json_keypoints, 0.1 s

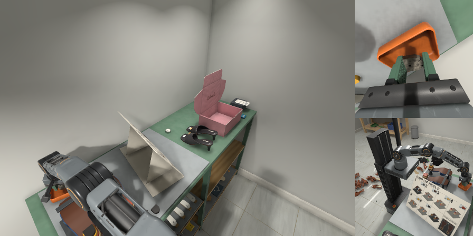R 730 72 57, 27 3 -96, 53 83 18, 35. Base. Camera -2 98 741, 54 -65 -53, -77 -64 0
{"arm": {"points": [697.7, 68.3, 173.0, 715.3, 49.4, 52.6, 744.6, 95.3, 62.4]}, "base": [0.0, 0.0, 0.000]}

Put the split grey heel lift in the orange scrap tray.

{"arm": {"points": [697.3, 68.1, 159.1, 724.5, 63.7, 41.9, 735.3, 80.6, 45.5]}}
